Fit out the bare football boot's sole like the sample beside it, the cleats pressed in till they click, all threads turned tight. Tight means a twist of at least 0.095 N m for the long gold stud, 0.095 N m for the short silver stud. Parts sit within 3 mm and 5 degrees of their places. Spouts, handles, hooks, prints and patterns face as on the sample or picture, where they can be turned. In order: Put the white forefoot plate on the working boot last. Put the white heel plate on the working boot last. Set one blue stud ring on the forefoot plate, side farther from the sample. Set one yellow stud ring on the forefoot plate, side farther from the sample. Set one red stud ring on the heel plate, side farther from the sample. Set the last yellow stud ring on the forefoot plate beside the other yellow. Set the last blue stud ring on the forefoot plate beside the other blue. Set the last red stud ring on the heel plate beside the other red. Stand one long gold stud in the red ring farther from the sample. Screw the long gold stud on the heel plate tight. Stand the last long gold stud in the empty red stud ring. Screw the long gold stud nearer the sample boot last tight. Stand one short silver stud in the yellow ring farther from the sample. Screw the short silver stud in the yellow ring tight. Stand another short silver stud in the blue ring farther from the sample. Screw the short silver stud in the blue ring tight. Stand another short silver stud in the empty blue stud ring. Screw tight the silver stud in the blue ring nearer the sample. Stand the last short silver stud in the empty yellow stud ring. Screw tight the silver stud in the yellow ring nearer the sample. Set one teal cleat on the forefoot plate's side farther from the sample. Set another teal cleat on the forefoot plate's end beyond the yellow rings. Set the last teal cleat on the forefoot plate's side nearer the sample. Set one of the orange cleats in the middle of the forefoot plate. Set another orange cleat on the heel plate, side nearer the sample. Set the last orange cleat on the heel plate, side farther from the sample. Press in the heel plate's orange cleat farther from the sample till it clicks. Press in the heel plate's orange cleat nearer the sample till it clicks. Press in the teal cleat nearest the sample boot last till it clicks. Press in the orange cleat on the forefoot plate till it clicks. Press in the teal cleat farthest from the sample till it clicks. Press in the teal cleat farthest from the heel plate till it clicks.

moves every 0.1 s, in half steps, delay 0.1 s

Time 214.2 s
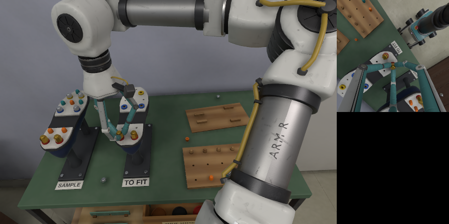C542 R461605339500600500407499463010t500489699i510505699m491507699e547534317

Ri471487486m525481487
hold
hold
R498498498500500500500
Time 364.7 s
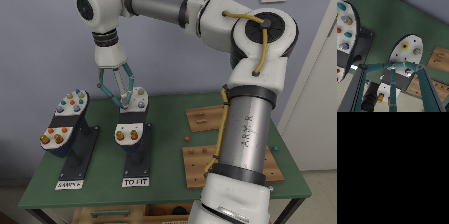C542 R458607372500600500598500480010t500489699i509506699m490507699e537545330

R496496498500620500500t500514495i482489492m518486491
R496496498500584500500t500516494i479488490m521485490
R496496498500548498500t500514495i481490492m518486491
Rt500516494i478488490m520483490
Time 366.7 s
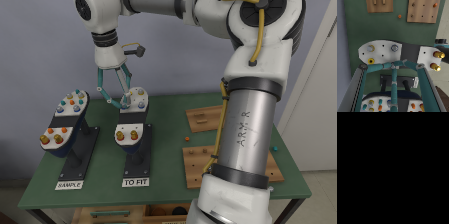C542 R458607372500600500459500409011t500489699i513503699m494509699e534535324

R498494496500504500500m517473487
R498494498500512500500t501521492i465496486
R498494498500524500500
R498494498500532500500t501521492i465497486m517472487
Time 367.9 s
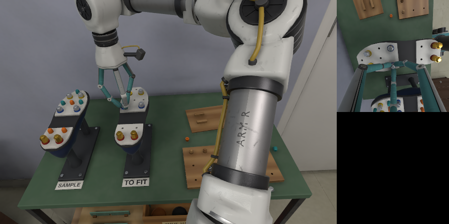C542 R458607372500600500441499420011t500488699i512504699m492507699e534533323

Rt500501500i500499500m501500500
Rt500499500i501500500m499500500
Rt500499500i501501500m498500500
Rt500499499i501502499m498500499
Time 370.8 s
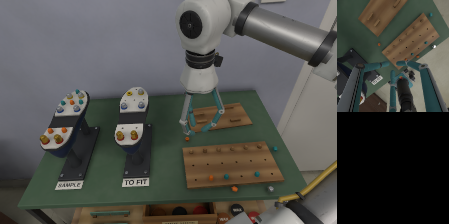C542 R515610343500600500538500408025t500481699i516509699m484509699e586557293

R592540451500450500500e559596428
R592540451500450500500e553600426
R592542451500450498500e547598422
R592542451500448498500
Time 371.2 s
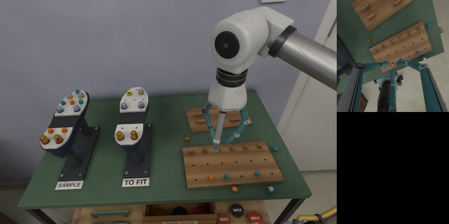C542 R530617336499600500562501422025t500481699i516509699m484509699e595571281

R592540449500448498500
R592540449500448498500
R592542451500450498500
R592544451500450498500
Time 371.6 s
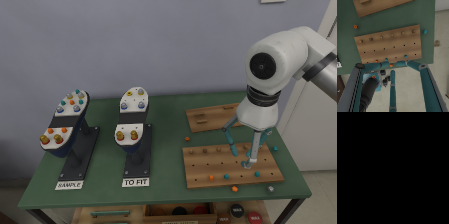C542 R545624328499600500582501442025t500481699i516509699m484509699e601585267

R586550455500450498500
R577556459498452498500
R559560466500460498500e497544418
R539562477500474498500
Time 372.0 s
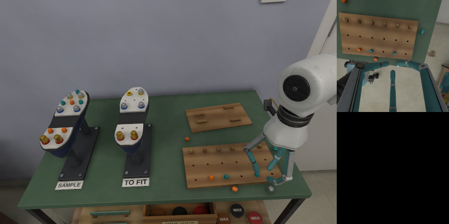C542 R559632321499600500594501467025t500481699i516509699m484509699e602598253

R520550487
R506532494
hold
R498502498500500500500
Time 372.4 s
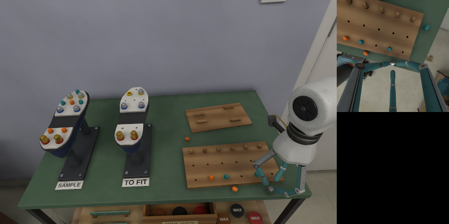C542 R565641318500600500597500478025t500481699i516509699m484509699e602602244

hold
hold
R496510500500498500500e500510498
R496522500500496500500e498510494
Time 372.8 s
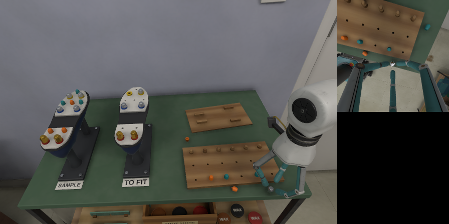C542 R565641318500600500597500478025t500481699i516509699m484509699e602602244

R496532500e498508490
R498528500
R496520498
hold
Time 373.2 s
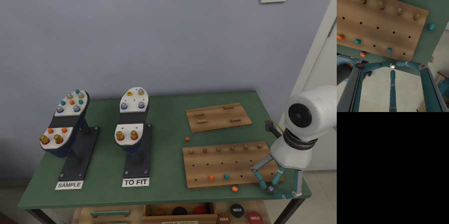C542 R564646318500600500598500479025t500481699i516509699m484509699e601603243

hold
R498498498
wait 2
Rt500504500i497498500m503498500
hold
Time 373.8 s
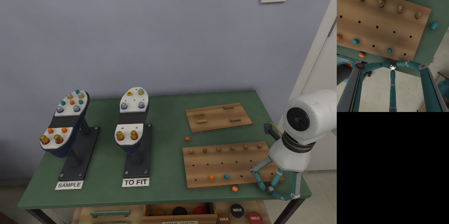C542 R564647318500600500598500479024t500481699i516509699m484509699e601603242

Rt500504500i496498500m503498500
Rt500504500i496498500m503498500
Rt500504500m503498500
Rt500504500i496498500m503498500
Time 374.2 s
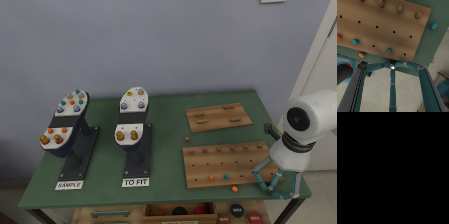C542 R564647318500600500598500479015t500486699i512507699m488507699e601603242

Rt500502499i496497498m504498498
Rt500507497i489493496m511494496
Rt500512495i484490493m517491493
Rt500513495i484491493m516491493
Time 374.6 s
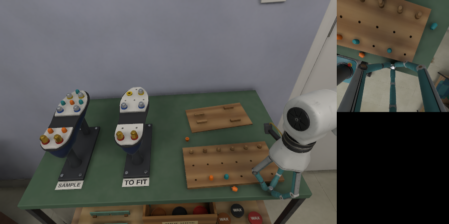C542 R564647318500600500598500479012t500488699i510506699m489506699e601603242

Ri484491493
Rt500511496m515490493
hold
hold
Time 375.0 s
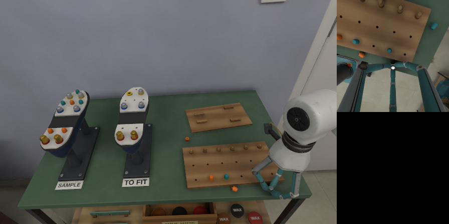C542 R564647318500600500598500479011t500489698i510506699m490506699e601603242

R492478502500496500500
R484458507500490500500
R463438523500478500500
R443430536500466500500
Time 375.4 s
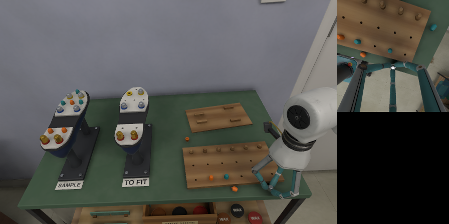C542 R564645319500600500598500481011t500489698i510506699m489506699e602602244

R422430549500458500500
R410432557500454500500
R404434559500452500500
R402436561500450500500
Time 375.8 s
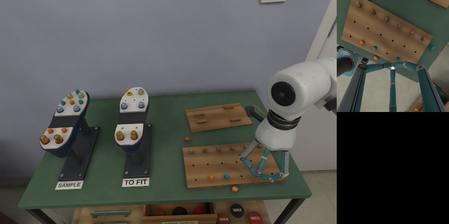C542 R554635326500600500600500501011t500489698i510506699m489506699e602594259

R404438561500450500500
R404440561500450500500
R404440561500450500500
R402440561502450502500
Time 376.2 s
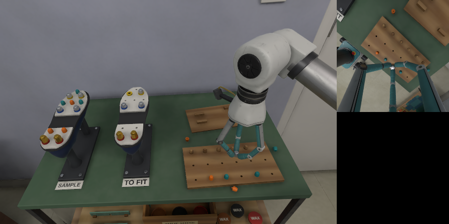C542 R539625336500600500596500528011t500489698i510506699m490506699e598583278

R402440563502452502500
R402442563502452502500
R400444563500452500500
R400450565500450500500
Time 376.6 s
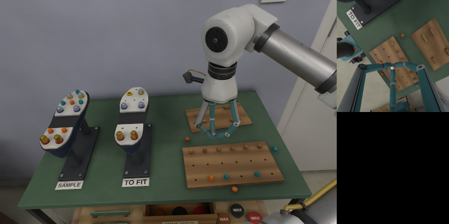C542 R523616346500600500585500553011t500489698i510506699m490506699e590574296

R398454564500450500500
R396460564502450500500
R396466566502450500500
R394470566502452500500e416444563
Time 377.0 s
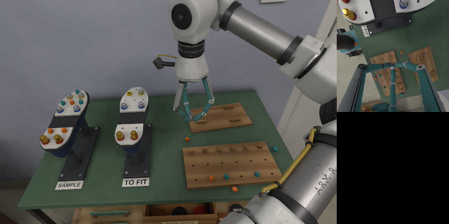C542 R508609357500600499567501574011t500489698i510506699m490506699e577567312

R394474568502452500500e410444557
R394476568502452500500e406434545
R394476568502450502500e404456551
R394478568502450502500e400470553
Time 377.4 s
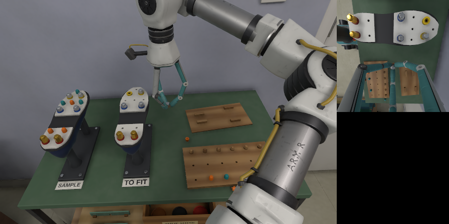C542 R491604368500600500545500589011t500489698i510506699m490506699e562558323

R394478568502450502500e394482554
R394480568502452500500
R396484564502452500500
R404492559502456500500
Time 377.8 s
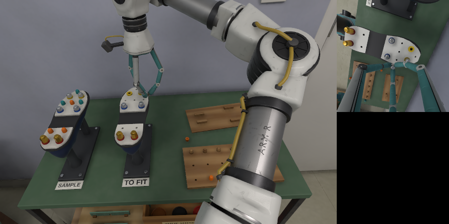C542 R474601380500600499519501598011t500489698i510506699m490506699e545553331

R424508545502466500500
R449522532502480500500
R471522515502490500500
hold
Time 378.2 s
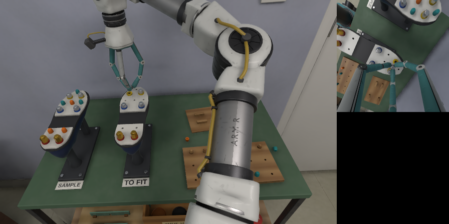C542 R461602388500600499498501600011t500489698i510506699m490506699e530554337

hold
hold
hold
hold
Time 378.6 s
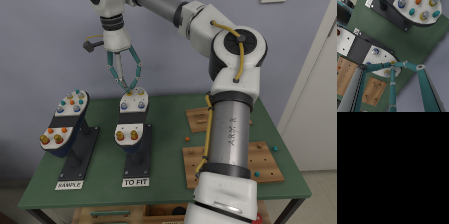C542 R460604389500600500496500600011t500489698i510506699m490506699e529554338

R500502496
R500506496
R500508496500500502500i483490492m516491493
R498510496
R498510498
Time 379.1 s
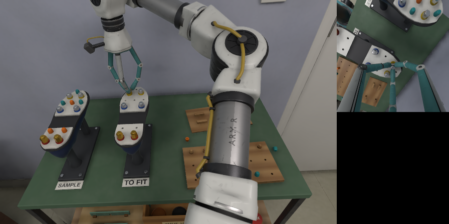C542 R460605389500600500497500600011t500489698i510506699m490506699e530555338

R498508498500500500500
R498506498
hold
hold
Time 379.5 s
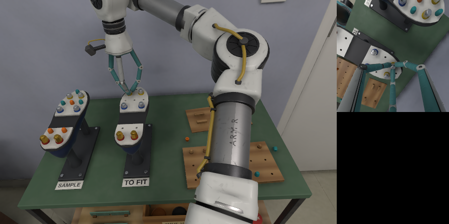C542 R460607389499600500496500600011t500489698i510506699m490506698e531556339

R498498498
R498498500500500498500t500510497
hold
hold
hold
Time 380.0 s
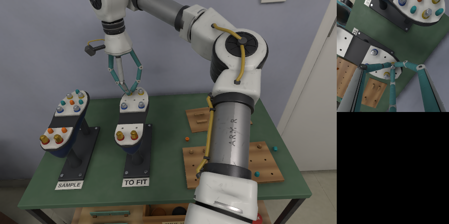C542 R460607389500600500497500600011t500488699i510506699m490505698e530556339

R498498500500534500500t500517494i476486489m523488490
R498498498500568500500t500519493i474485487m525487488
R498498498500606500500i473485487e496486496
R498498498500626500500i473486487
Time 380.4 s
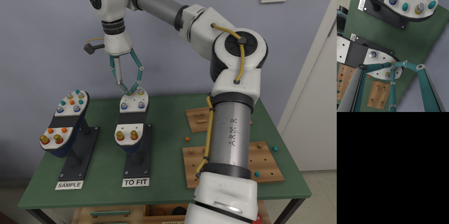C542 R460607389500600500517500599010t500488698i510505699m490505698e530556339

R498498498500638498500
R498498498500642500500
R498498500500642500500
R498498498502644500500
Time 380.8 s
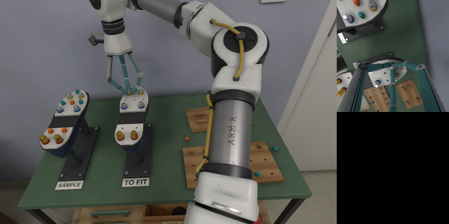C542 R460607389500600500579500561010t500489698i510505698m490505698e530553337

R498498498500644498500e496482492
R498498498500644498500
R498498498500644500500
R498498498502644500500
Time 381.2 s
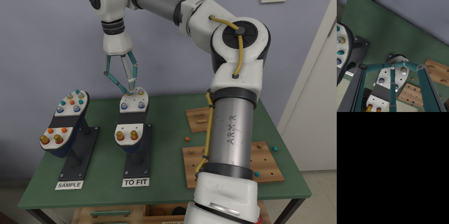C542 R460607389500600500599500487010t500489698i510506699m490505698e530550336

R498498498502644500500e494482492
R498498500500644498500
R498498500500644500500
R498498500500644500500e490476488
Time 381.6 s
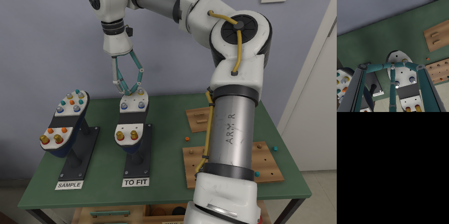C542 R460607389500600500561500421010t500489698i510506699m490506698e529546334

R500498498500644500500
R500498498500644500500
R498498498500644500500
R498498498500644498500
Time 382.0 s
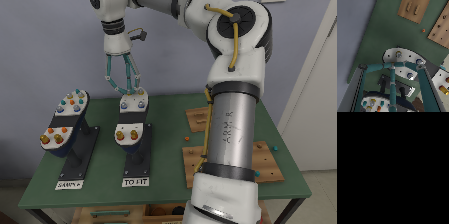C542 R460607389500600500486500401010t500489698i510506699m490506698e528542332

R498498498500644498500
R498498498500644498500
R498498498502644500500e494492496
R498498498502644500500
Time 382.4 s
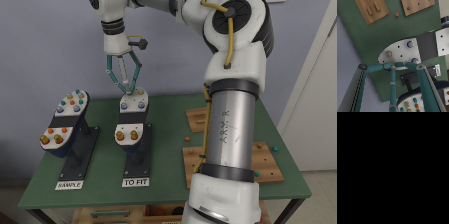C542 R460607389501600499420500440010t500489698i510506699m490506698e526539330

R498498498500636500500e500504502
R498498498500622500500
R498498498500584500500
R498498498500548500500
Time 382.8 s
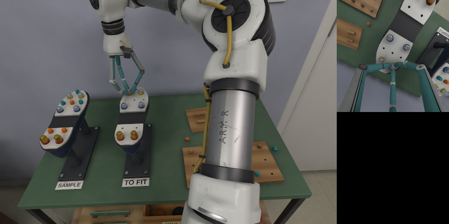C542 R460607389500600500400500509010t500489698i510506699m490506698e526538329

hold
hold
hold
hold
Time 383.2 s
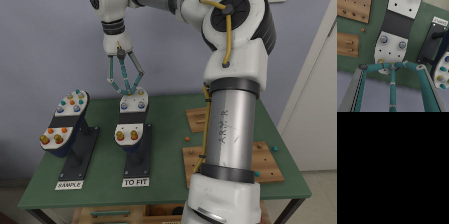C542 R460607389500600499402500522010t500489698i510506699m490506698e526537328

R498498498500496500500t500509497i486492494m513493495
R498498498500494500500t500501500i500500501m500500501
R498498498500492500500t500499500i501500500m499500500
R498498498500490500500t500499500i501501500m499501500
R498498498500490500500t500498499i501501499m499501499
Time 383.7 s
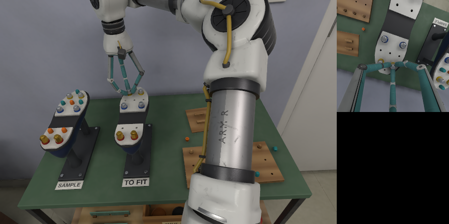C542 R460607389500600499402500519014t500487699i512507699m488507699e526537329

R498498498500484500500t500498500i502501500m498501500
R498498498500460500500t500498500i502501500m498501500
R498498498500426500500t500498500i502501500m498501500
R498498498500392500500t500498500i502501500m498501500
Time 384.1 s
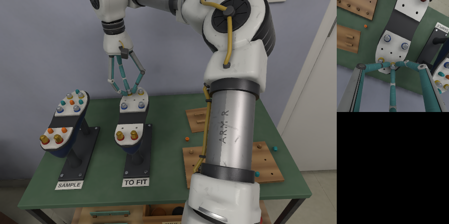C542 R460607389500600499400500506019t500485699i514508699m487508699e526538329

R498498498502370500500t500498501
R498498498500358500500t500498501m499501501
R498498498500354500500m499501501
R498498498500352500500i501500500
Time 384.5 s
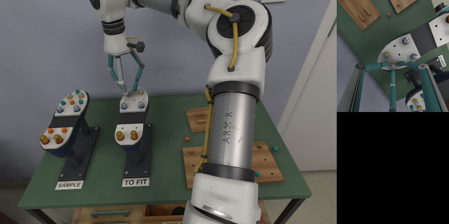C542 R460607389500600500420500441023t500482699i515509699m485509699e528542331

R498498498500350500500
R498498498500350500500e502524514
R498496498500350500500
R498498498500350500500
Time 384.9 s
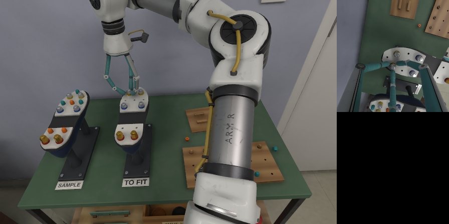C542 R460607389500600499489499401024t500482699i516509699m484509700e529546334

R498496498500350500500
R500498498500350500500
R498498498500350500500
R498498496500350500500e504522508
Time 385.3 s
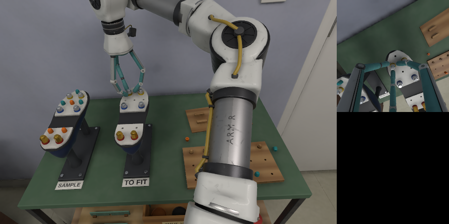C542 R460607389500600500565499424024t500482699i516509699m484509700e529550336

R498498496500350500500
R498498498500352500500
R498498498500352500500
R498500498500350500500
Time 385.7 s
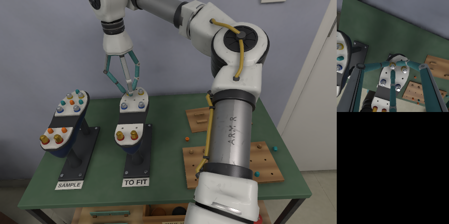C542 R460607389501600500600499496024t500482699i516509699m484509700e530552337

R498498498500350500500
R498496496500350500500e502520508
R498496498498350500500
R498498498498350500500
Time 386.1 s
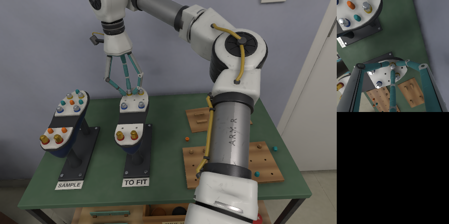C542 R460607389500600500571500570024t500482699i516509699m484509700e530556339

R498498498500352500500
R498498498500360500500e500516506
R498498498500374500500
R498498498500412500500
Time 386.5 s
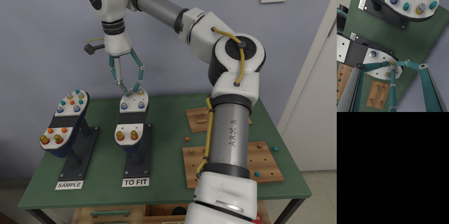C542 R460607389500600500500500600024t500482699i516509699m484509700e530558340

hold
hold
R498496496500494500500
hold
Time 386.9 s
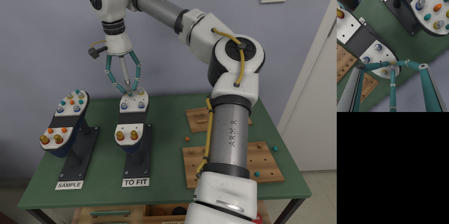C542 R460607389500600500471500596024t500482699i516509699m484509700e530559340

hold
R498498498
R498498498500502500500t500505500i496498500m505497500
R496498498500504500500
R496498498500508500500t500505500m505497500
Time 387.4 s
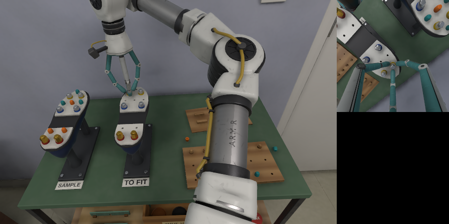C542 R460607389500600500470500595019t500485699i514508699m487508700e530559340

R496498498500508500500t500505500i496498500m505497500
R496498498500526500500t500499500m501499500
R496498498500556500500t500499499i500501500
R496498498500592498500t500510496i491495496m511493495
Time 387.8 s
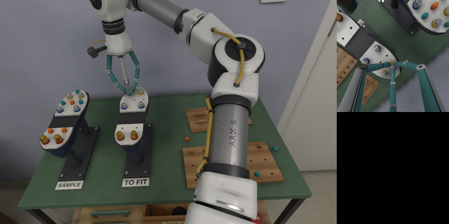C542 R460607389500600500478500598014t500486700i511506700m489506700e530559340

R498498498500622498500t500519494i481489492m522487490e498490496
R496498498500638498500t500520493i478487490m525485488
R498496498502646500500t500520492i477487489m526484487
R498496498502648500500t500522492i475485488m529483486
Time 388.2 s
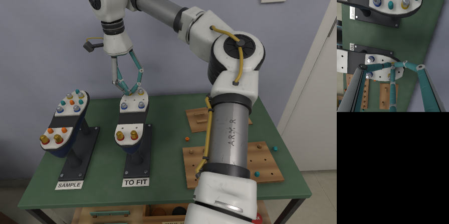C542 R460607389501600499541500591010t500488699i510506698m490506700e529557340

R498496498502650500500e500484494
R496496498502650500500
R496496500502650500500
R498496500500650500500
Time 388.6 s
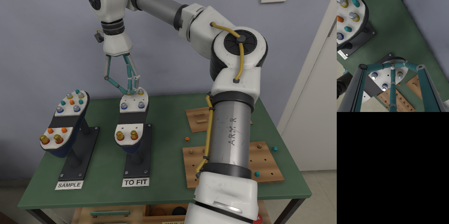C542 R460607389500600500595500532010t500489699i510506699m490507700e530555338

R498496500500650500500
R498496500500650500500e498482494
R498496498502650500500
R498496498502652500500
